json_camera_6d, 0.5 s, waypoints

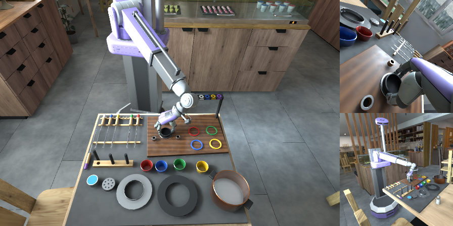R -23 96 1004, -3 69 72, -100 4 -7, 48, tips 15 14 122, 24 78 123, 6 77 123, -8 28 64, -17 31 56. Base. Camera 841, 3 -69 -72
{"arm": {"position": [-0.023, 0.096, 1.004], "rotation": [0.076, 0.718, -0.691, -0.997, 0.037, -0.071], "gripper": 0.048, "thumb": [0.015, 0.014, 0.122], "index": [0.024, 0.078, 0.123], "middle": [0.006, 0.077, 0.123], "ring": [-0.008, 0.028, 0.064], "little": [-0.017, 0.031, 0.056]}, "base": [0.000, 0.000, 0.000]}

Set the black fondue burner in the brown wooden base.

{"arm": {"position": [-0.023, 0.096, 1.005], "rotation": [0.065, 0.721, -0.690, -0.998, 0.035, -0.058], "gripper": 0.051, "thumb": [0.015, 0.012, 0.121], "index": [0.024, 0.080, 0.123], "middle": [0.005, 0.079, 0.123], "ring": [-0.008, 0.028, 0.063], "little": [-0.016, 0.030, 0.058]}, "base": [0.000, 0.000, 0.000]}
